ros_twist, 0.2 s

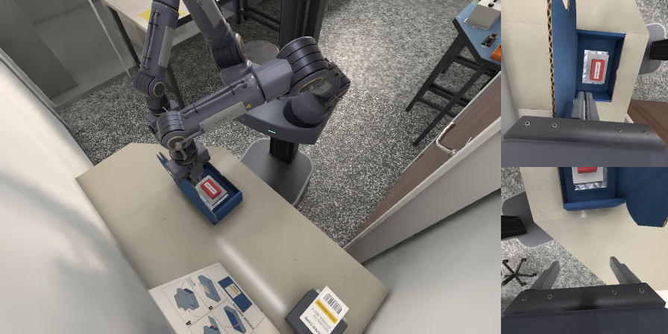R 420 -236 147, 0 0 -100, 97 -26 0, 96. L 548 -12 201, -1 0 -100, -96 27 1, 3. Base. Camera 767 327 839, -45 -29 -85, -51 86 -3

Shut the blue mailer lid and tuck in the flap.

right_twist: {linear: {x: -0.002, y: 0.000, z: 0.001}, angular: {x: 0.00, y: 0.00, z: 0.00}}
right_gripper: {position: 0.096}
left_twist: {linear: {x: 0.003, y: 0.000, z: -0.037}, angular: {x: 0.00, y: 0.00, z: 0.00}}
left_gripper: {position: 0.000}
cmd_vel: {linear: {x: 0.000, y: 0.000}, angular: {z: 0.00}}
